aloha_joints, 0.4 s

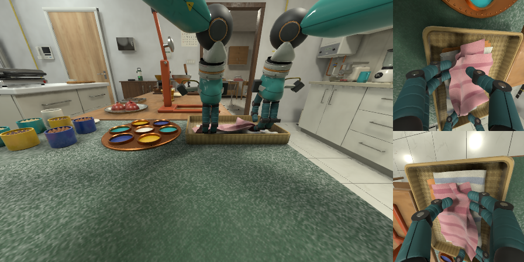R joints 100 64 -77 99 73 -72 -119, 600 -199 49, 31 -1 -95, -95 0 -31, 28, tips 0 -19 145, 12 25 146, -12 27 146. L joints 130 29 -110 84 -88 57 83, 575 -37 45, 31 -1 -95, 95 0 31, 25, tips 0 22 145, 12 -20 146, -12 -20 146. Torso joints 397. Base. Head 0 22. Camera 190 0 181, 93 0 -38, 0 -100 0
[2.264, 0.504, -1.914, 1.462, -1.540, 0.987, 1.450, 0.20, 0.000, 0.022, 0.145, 0.012, -0.020, 0.146, -0.012, -0.020, 0.146, 1.752, 1.120, -1.349, 1.726, 1.279, -1.260, -2.075, 0.22, 0.000, -0.019, 0.145, 0.012, 0.025, 0.146, -0.012, 0.027, 0.146, 0.397, 0.000, 0.000, 0.000, -0.002, 0.385]

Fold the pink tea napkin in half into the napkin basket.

[2.265, 0.504, -1.908, 1.448, -1.528, 0.993, 1.431, 0.35, 0.000, 0.031, 0.146, 0.012, -0.032, 0.147, -0.012, -0.030, 0.147, 1.757, 1.118, -1.346, 1.718, 1.286, -1.263, -2.082, 0.38, 0.000, -0.033, 0.146, 0.012, 0.032, 0.147, -0.012, 0.032, 0.147, 0.397, 0.000, 0.000, 0.000, 0.000, 0.383]
